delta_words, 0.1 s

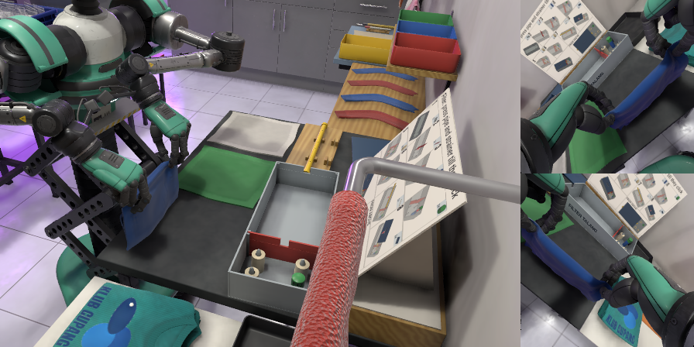R -239 534 646, 0 100 1, 99 0 -10, 2, tips 16 39 122, 24 57 125, 6 56 124, -10 43 56, -22 42 51. L -189 534 816, 0 100 0, -87 0 50, 2, tips 16 -37 123, 23 -55 125, 7 -54 125, -10 -43 56, -22 -42 51. Base. Camera 664, 3 57 82, 100 -4 0

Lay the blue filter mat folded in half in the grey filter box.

R right 27 up 20 away 5 tipaway 0 close 2t500508497i499495498m500498498r500500501l501499501 L right 26 up 20 away 4 tipaway 0 close 2t501491497i499506498m499505498r500500500l501501500 B500500500
